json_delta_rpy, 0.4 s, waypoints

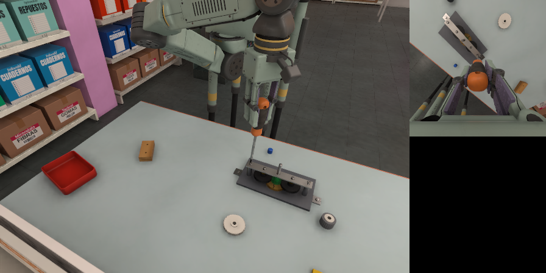R 553 279 215, 0 0 -100, 82 -57 0, 30. Base. Camera 1002 440 520, -64 -45 -63, -57 82 0

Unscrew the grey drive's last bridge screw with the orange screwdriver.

{"arm": {"position": {"x": 1.3, "y": -1.9, "z": 0.6}, "rotation": {"roll": 0.1, "pitch": 0.0, "yaw": -55.8}, "grip": 0.00}, "base": {"forward": -0.1, "left": 0.0, "turn_left": 0.0}}
